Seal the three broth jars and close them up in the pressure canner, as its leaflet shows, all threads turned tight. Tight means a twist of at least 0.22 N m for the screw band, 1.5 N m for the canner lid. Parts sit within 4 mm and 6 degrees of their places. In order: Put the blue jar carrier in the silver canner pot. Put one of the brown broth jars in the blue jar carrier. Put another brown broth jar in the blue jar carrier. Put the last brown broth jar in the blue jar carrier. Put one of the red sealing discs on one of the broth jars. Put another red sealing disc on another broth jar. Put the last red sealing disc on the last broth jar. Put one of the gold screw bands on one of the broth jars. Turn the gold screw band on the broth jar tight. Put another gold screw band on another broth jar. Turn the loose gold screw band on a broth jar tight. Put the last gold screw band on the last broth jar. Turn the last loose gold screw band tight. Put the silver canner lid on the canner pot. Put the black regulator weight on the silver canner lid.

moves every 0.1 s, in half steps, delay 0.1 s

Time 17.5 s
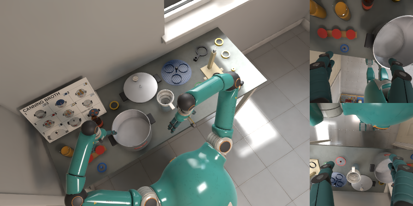C566 R524765343500600500420500439126t500425646i512574647m488574647e580737382 L417794325500600500580500560126t500575645i512426647m488426647e408751253

hold
B505500500
B518500499
B533500498
B540500498
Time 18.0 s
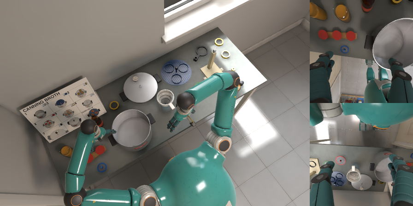C566 R522765345500600501420500440126t500425646i512574647m488574647e578737385 L415793328500600500580500560126t500575645i512426647m488426647e406751255

B536500498
B521500499
hold
hold
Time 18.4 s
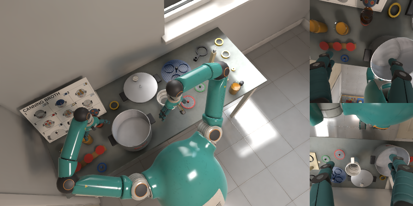C566 R514765358500600500420500440126t500425646i512574647m488574647e570737396 L406794340500600499580500560126t500575645i512426647m488426647e397751268

hold
hold
hold
hold
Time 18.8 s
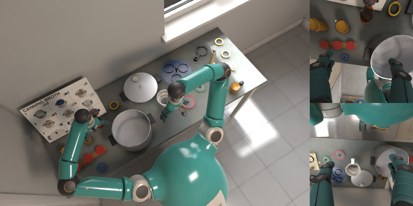C566 R514765357500600500420500440126t500425646i512574647m488574647e570737396 L407794339500600500580500560126t500575645i512426647m488426647e397751267

hold
hold
hold
R502508520t500505500i500495500m500495500e502516514 L498506482
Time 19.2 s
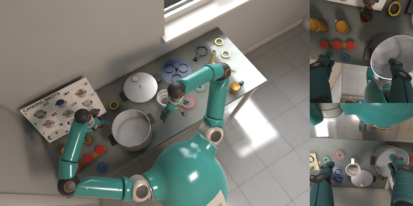C566 R514765356500600500420500440126t500425646i512574647m488574647e570737396 L407794339500600500580500560126t500575645i512426647m488426647e397751267

R504514544498502500500t500512500i500488500m500488500e508534526 L496510458
R506524572 L492516432
R506532594500504500500t500510499i500490499m500490499 L490522410
R508538610502504500500t500507500i500489500m500489500e546544518 L490524402
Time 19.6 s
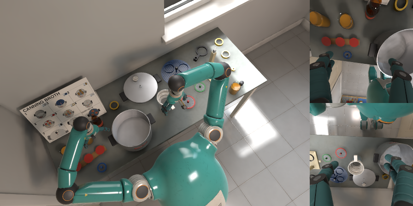C566 R515769368500600499419499441109t500436646i512562647m488562647e573743400 L406797328500600500580500560126t500575645i512426647m488426647e396754259

R508540616502504500500t500506500i500489500m500489500e546540514 L490524406
R510540620502504500500t500505500i500488500m500488500e538540512 L492518428
R510540622502504500500t500506500i500489500m500489500e530538512 L494512452
R510542624502504500500t500507500i500489500m500489500e522534510 L496506476
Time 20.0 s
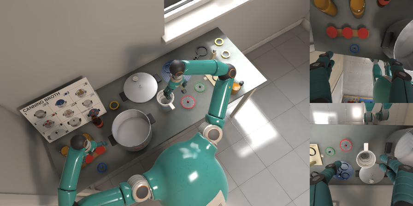C566 R518779397500600499417499444086t500444646i512548647m488548647e583755404 L404801309500600500580500560126t500575645i512426647m488426647e397764238

R510542622502504500500t500508500i500488500m500488500
R508542620502504500500t500509500i500488500m500488500
R508540620502504500500t500509500i500488500m500488500
R508540622502504500500t500509500i500495500m500495500
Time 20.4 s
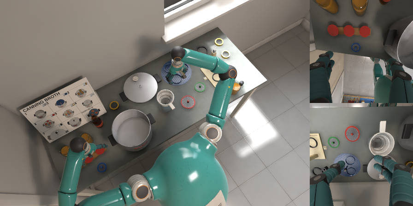C566 R519787419500600499416499446066t500453646i512536647m488536647e585760406 L404801308500600500580500560126t500575645i512426647m488426647e397764237

R508542622502504500500t500509500i500495500m500495500
R508546620504504500500t500511500i500496500m500496500
R508550618504504500500t500511500e468514514
R506560610502504500500t500505499i500494499m500494499e464518514
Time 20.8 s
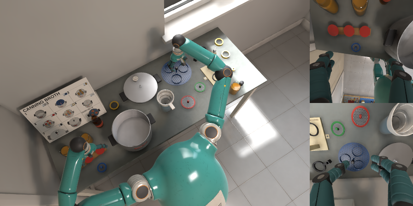C566 R522798449500600499414499449046t500466646i512529647m488529647e579766410 L404801308500600500580500560126t500575645i512426647m488426647e397764237

R506572602502504500500t500503500i500499500m500499500e460524516
R504586584t500506499i500496499m500496499
R502590562504500500500t500503500i500501500m500501500
R500578534
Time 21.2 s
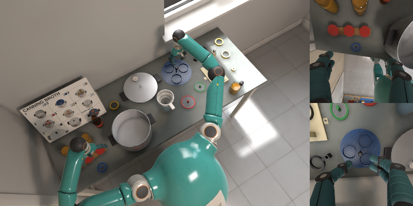C566 R523815467500600499413500451037t500472645i512526646m488526646e572772413 L404802308500600500580500560126t500575645i512426647m488426647e397764237

R498558514t500499500
R498530504
R500510502
hold
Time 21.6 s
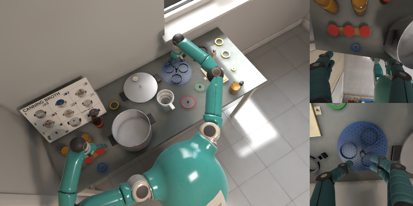C566 R523823469500600500413500451039t500471645i512527646m488527646e573776414 L404801308500600500580500560126t500575645i512426647m488426647e397764237

hold
hold
R498520494
R498542490
R500554492
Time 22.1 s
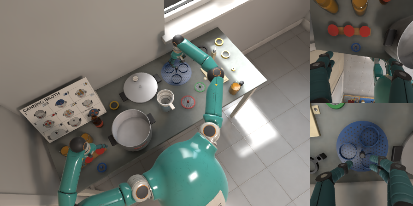C566 R523826468500600500413500451039t500471645i512527646m488527646e573776414 L404802308500600500580500560126t500575645i512426647m488426647e397764237

R500554496
R500548498
R500538500
R500522500
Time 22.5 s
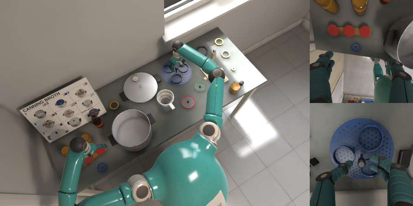C566 R523838467500600500413500451039t500471645i512527646m488527646e576781415 L404802308500600500580500560126t500575645i512426647m488426647e397764237

hold
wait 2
Rt500505500i500496500m500496500
hold
Ri500496500m500496500
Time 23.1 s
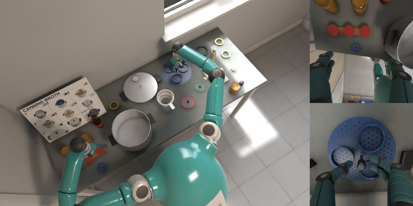C566 R523839467500600500413500451036t500473645i512526646m488526646e576782415 L404802308500600500580500560126t500575645i512426647m488426647e397764237

Rt500504500i500496500m500496500
Rt500504500i500496500m500496500
Rt500504500i500496500m500496500
Rt500504500i500496500m500496500
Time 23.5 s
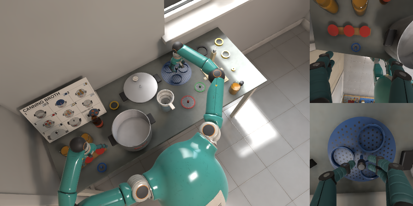C566 R523839467500600500413500451027t500477645i512522646m488522646e576782415 L404802308500600500580500560126t500575645i512426647m488426647e397764237

Rt500504500i500496500m500496500
Rt500504500i500496500m500496500
Rt500504500i500496500m500496500
Rt500504500i500496500m500496500
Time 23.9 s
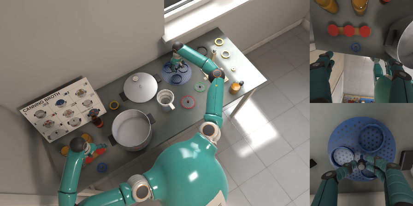C566 R523839467500600500413500451017t500482645i512517646m488517646e576782415 L404802308500600500580500560126t500575645i512426647m488426647e397764237

Rt500499500i500496500m500496500
Ri500496500m500496500
Ri500496500m500501500
Ri500496500m500501500
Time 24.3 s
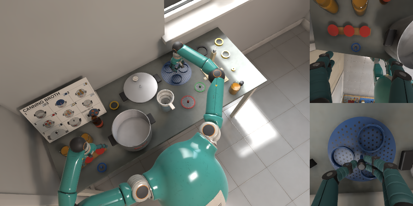C566 R523839467500600500413500451014t500482646i512513646m488514647e576782415 L404802308500600500580500560126t500575645i512426647m488426647e397764237

Ri500496500
Ri500495500
Rt500504499i500497499m500496499
Rt500510496i500494497m500492497
Rt500511496i500493496m500491497
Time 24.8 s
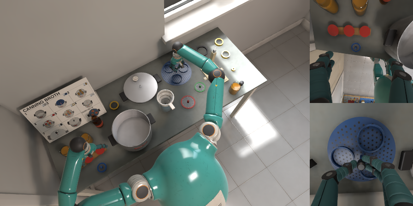C566 R523839467500600500413500451012t500482645i512509647m488514646e576782415 L404802308500600500580500560126t500575645i512426647m488426647e397764237

R500494502t500511496i500492496
R500482500t500512495i500491496m500491496
R498470500t500514494i500490495m500489495
R500462500t500516493i500488495m500486494
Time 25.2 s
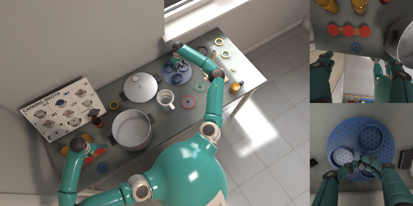C566 R523836467500600500413500451009t500485645i512508646m488513646e576781415 L404802308500600500580500560126t500575645i512426647m488426647e397764237

R498442500t500518492i500487494m500485494
R498416500t500520490i500487494m500483492e488468496
R494396492i500489494e482454494
R488384482t500520490i500488495m500481492
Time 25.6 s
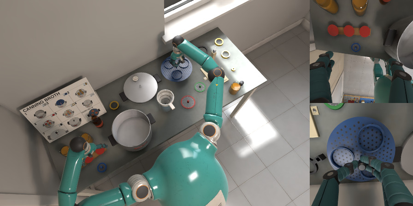C566 R523822467500600500413500451007t500486644i512505645m488513646e574777414 L404801308500600500580500560126t500575645i512426647m488426647e397764237

R476386464
R462394444
R450412424500504500500
R442430410500510500500e486464490
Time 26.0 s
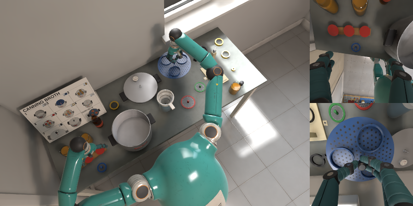C566 R515797455500600500412500452006t500486644i512505645m488513646e570766412 L404801308500600500580500560126t500575645i512426647m488426647e397764237

R438448402498514500500e486458486
R434464396498516500500i500490495m500480491e484464486
R432478394498516500500e478476490
R432486392498516500500e470484494
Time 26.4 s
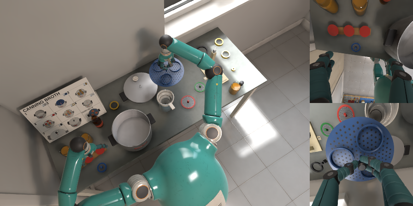C566 R501789433500600500408500462006t500486644i512504645m488513646e566758409 L404802308500600500580500560126t500575645i512426647m488426647e397764237

R432492392498516502500e464482494
R430498392498516502500e456482492
R430500390500516500500e448480488
R432502390500516500500e442482486
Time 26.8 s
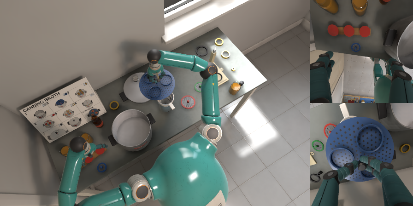C566 R488788413500600500404500472006t500486644i512504645m488513646e560755408 L404802308500600500580500560126t500575645i512426647m488426647e397764237

R432500390498516502500e436480482
R432500392498518502500e432478476
R432500392498518500500e426476468
R432500392498516500500i500491496m500479490e422478462
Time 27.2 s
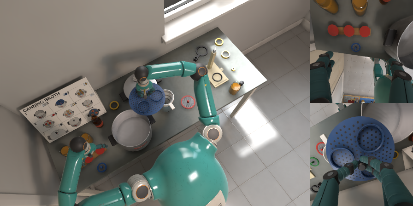C566 R473789389500600500401500484006t500486644i512504645m488513646e546751404 L404802308500600500580500560126t500575645i512426647m488426647e397764237

R432500392500516502500e422478456
R432502392500516502500
R436512400498514500500
R444526408498512500500
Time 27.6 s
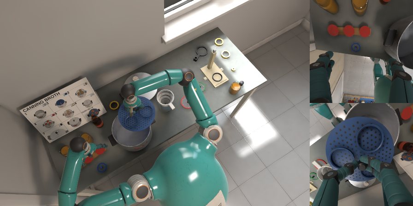C566 R457790363500600500400500497006t500486644i512505645m488513646e524746392 L404801308500600500580500560126t500575645i512426647m488426647e397764237

R458538430
R476546462500502502500 L502500500
R490538486 L502500500
R498516496
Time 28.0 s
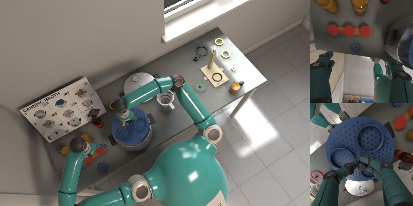C566 R450799353500600500400500501006t500486644i512505645m488513646e515749388 L404802308500600500580500560126t500575645i512426647m488426647e397764237

hold
hold
hold
hold
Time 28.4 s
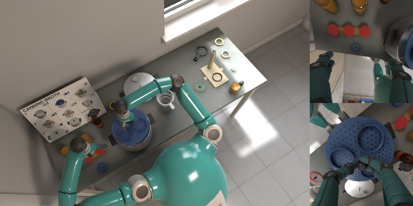C566 R450799353500600500400500500006t500486644i512505645m488513646e515750388 L404802308500600500580500560126t500575645i512426647m488426647e397764237

R502520498500504502500i500492496m500478489
R502544494502506506500
R502560496502504506500
R502564496502500506500
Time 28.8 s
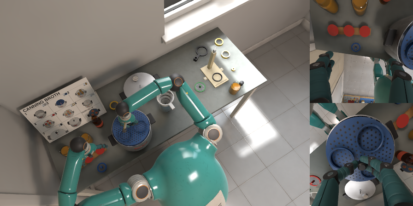C566 R450806352497600501400497503006t500486644i512505645m488513646e516751390 L404802308500600500580500560126t500575645i512426647m488426647e397764237

R502568498e498524514
R502568498e494524510
R502562498e492528510
R500552498e494524508
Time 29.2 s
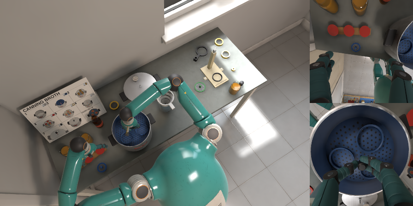C566 R451821352495600502400495503006t500486644i512505645m488513646e515757393 L404802308500600500580500560126t500575645i512426647m488426647e397764237

R500530500e496510502
Ri500493497
hold
hold
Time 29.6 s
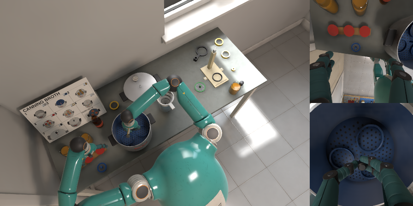C566 R451826352495600502400495503006t500486644i512505645m488513646e514760393 L404802308500600500580500560126t500575645i512426647m488426647e397764237

hold
R500518502
R500536502
R502542502
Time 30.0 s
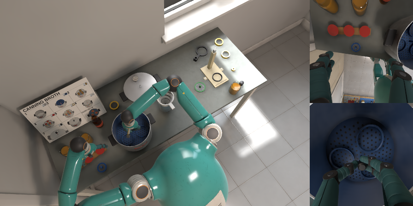C566 R451829352495600502400495503006t500486644i512505645m488513646e514761394 L404802308500600500580500560126t500575645i512426647m488426647e397764237

R500534500
R500530500
R500524500
R502514500m500477488
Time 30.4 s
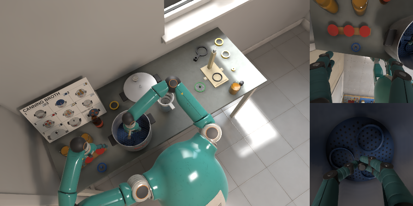C566 R450838352495600502400495503006t500486644i512505645m488513646e512766395 L404802308500600500580500560126t500575645i512426647m488426647e397764237

hold
hold
R500502498
hold
Ri500494498
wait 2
Rt500510496i500497499m500488495 L480502504t500492500i500509500m500509500
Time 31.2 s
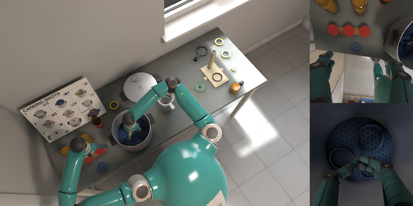C566 R451838352495600502400495503006t500486644i512505645m488513646e512766395 L404802308500600500580500560126t500575645i512426647m488426647e397764237

R500500500t500499500i500499500m500499500 L454504510t500488500i500512500m500512500
Rt500498500i500501500m500501500 L426506518t500489500i500511500m500511500
R500498500t500497500i500503500m500502500 L404508524t500491499i500511499m500511499
R500482500498500496500t500497500i500505500m500503500 L388510528t500493500i500511500m500511500
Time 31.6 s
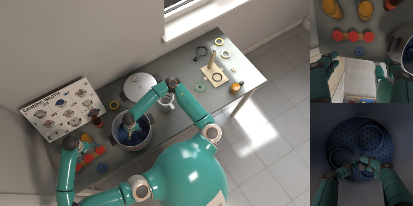C566 R451838352495600502400495503010t500483644i512506645m488516647e512766395 L389803312501600500580500560106t500562646i512440647m488440647e396764240

R498460502496500490500t500492500i500514500m500507499 L380510530t500494500i500511500m500511500
R498430502t500487501i500522501m500513500e506464488 L378512530502500502500t500494500i500512500m500512500
R498408502t500490501i500518501m500510500 L378516530t500493500i500510500m500510500
R500400502t500495501 L388528528t500492500i500505500m500505500
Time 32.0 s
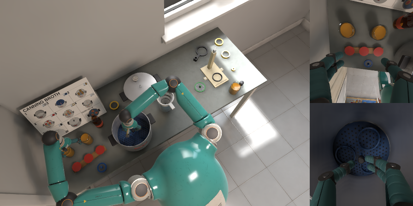C566 R450826352500600500400500503031t500474645i512521646m488524646e512762393 L366805317501600500580499560087t500556646i512452647m488452647e394763248

R506404506 L404542526t500492500i500504500m500504500
R526418518 L436550518i500501500m500501500
R548438532e554466518 L468548508t500498500i500506500m500506500
R574460546 L490528504i500501500m500501500
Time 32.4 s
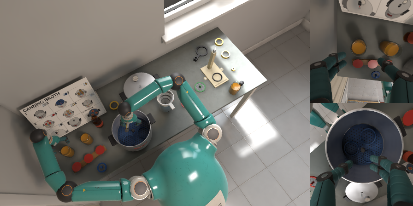C566 R456806356499600500400499503039t500471646i512528646m488528647e521752394 L348816321500600499580500560074t500547646i512457647m488457647e391765261

R594478558 L498508502t500497500
R602492566 Lt500492500i500504500m500504500
R602496566e610506542 Lt500497500i500499500m500499500
R602496566e614508532
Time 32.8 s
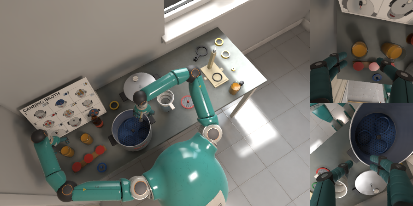C566 R474803367499600500400499503039t500471646i512528646m488528647e537752402 L348817321500600500580500560067t500543646i512459647m488459647e391766261

R600496564e614514524
R600498566e614518516
R602496566e616520506
R602496566e616524496
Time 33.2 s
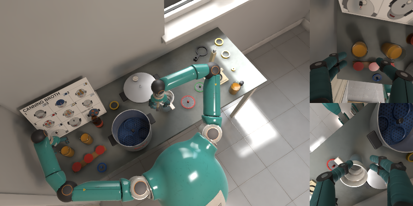C566 R497802382499600500400499503039t500471646i512528646m488528647e563754408 L348816321500600500580500560070t500544646i512457647m488457647e391766261

R602498566e612526486
R600498566
R600496564
R594498560502500498500
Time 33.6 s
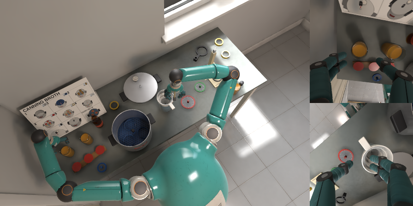C566 R522802397499600499400499503039t500471646i512528646m488528647e594762403 L348816321500600500580500560070t500544646i512457647m488457647e391766261

R582498554
R562498540
R540498526
R520498514
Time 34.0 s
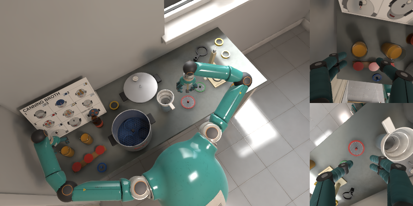C566 R535801406499600500400499503039t500471646i512528646m488528647e605766398 L348816321500600500580500560070t500544646i512457647m488457647e391766261

hold
hold
hold
hold
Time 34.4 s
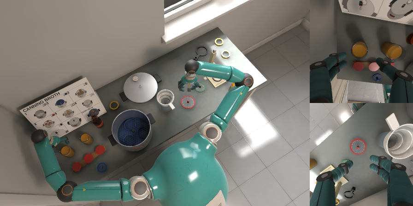C566 R537801407500600500400500503039t500471646i512528646m488528647e607766397 L348817321500600500580500560070t500544646i512457647m488457647e391766261

L496520498
L494540496
L494554494
L494558496
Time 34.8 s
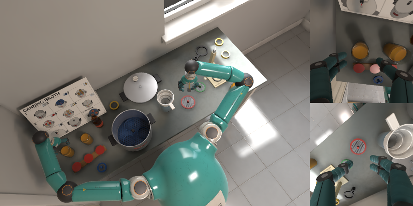C566 R536801407500600500400500503039t500471646i512528646m488528647e607766397 L347824320500600500580500560070t500544646i512457647m488457647e390768260

L496552498
L500540500
L500522500
hold
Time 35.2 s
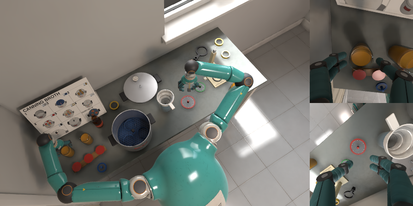C566 R536801407500600500400500503039t500471646i512528646m488528647e607766397 L347833320500600500580500560070t500544646i512457647m488457647e390771259

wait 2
Lt500495500i500505500m500505500
hold
Li500505500m500505500
Lt500495500i500505500m500505500
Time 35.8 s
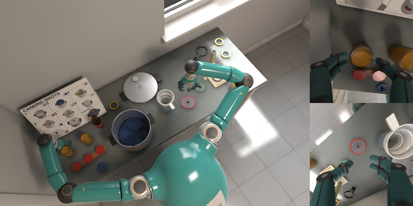C566 R536801407500600500400500503039t500471646i512528646m488528647e607766397 L347833320500600500580500560062t500540646i512461647m488461647e390771259

Lt500495500i500505500m500505500
Lt500495500i500505500m500505500
Lt500500499i500505500m500505500
Li500505500m500505500
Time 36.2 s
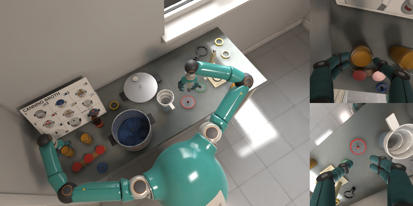C566 R536801407500600500400500503039t500471646i512528646m488528647e607766397 L347833320499600500580501560054t500537646i512467647m488466647e390771259

Lt500495499i500503499m500503499
Lt500484497i500509498m500509498
Lt500475494i500515496m500515496
Lt500473493i500517496m500518496
L500492500i500519496m500519496
L500480500
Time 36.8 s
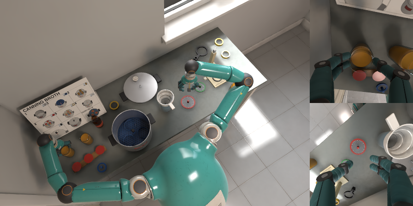C566 R536801407500600500400500503039t500471646i512528646m488528647e607766397 L347833320500600500580500560050t500534645i512468646m488467646e390771259

L502460500i500519495m500520495
L502438500e506478504
L506412504e508470510
L514390512e510468518
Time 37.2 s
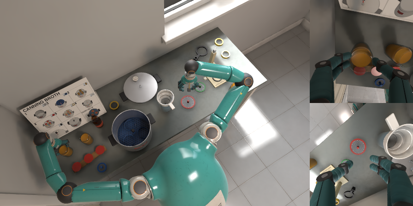C566 R536801407500600500400500503039t500471646i512528646m488528647e607766397 L347820320500600500580500560049t500534645i512469646m488467647e391767260

L528384522e510468526
L546390534500502498500e514462532
L564410550
L582438564498504500500
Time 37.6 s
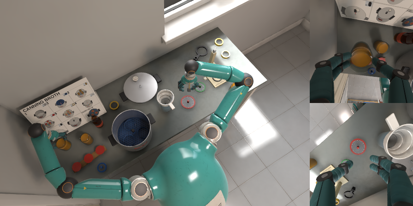C566 R536801407500600500400500503039t500471646i512528646m488528647e607766397 L356797328500600501580499559049t500534645i512469646m488467647e393759266

L594462570
L600476572500504500500
L606482568500504500500e514478536
L610484562500504500500e516476538
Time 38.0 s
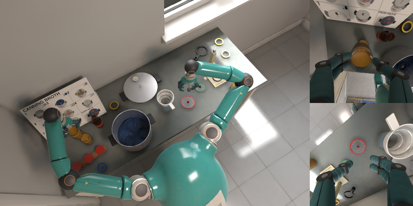C566 R536801407500600500400500503039t500471646i512528646m488528647e607766397 L375791342500600500582500557049t500534645i512469646m488467647e395756272

L612484556500504498500e518476538
L614484552500504498500e520478540
L616484546e524476542
L618484542500504500500e526476542
